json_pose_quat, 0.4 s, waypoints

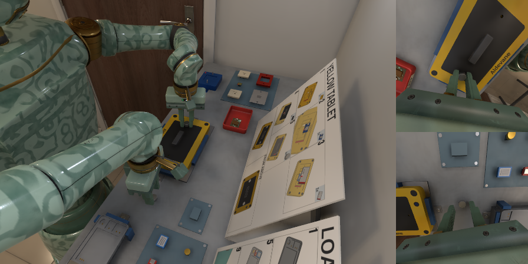R 435 -58 39, -1 0 -100, 14 -99 0, 34. L 429 205 42, -1 -1 -100, -96 -27 2, 17. Camera 646 -330 565, -23 68 -70, 95 31 -1
{"right": {"position": [0.435, -0.058, 0.039], "rotation": [0.001, -0.998, -0.070, 0.004], "gripper": 0.034}, "left": {"position": [0.429, 0.205, 0.042], "rotation": [0.008, 0.796, -0.606, -0.002], "gripper": 0.017}}

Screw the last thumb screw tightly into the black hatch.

{"left": {"position": [0.430, 0.206, 0.044], "rotation": [0.007, 0.967, -0.256, -0.005], "gripper": 0.032}}
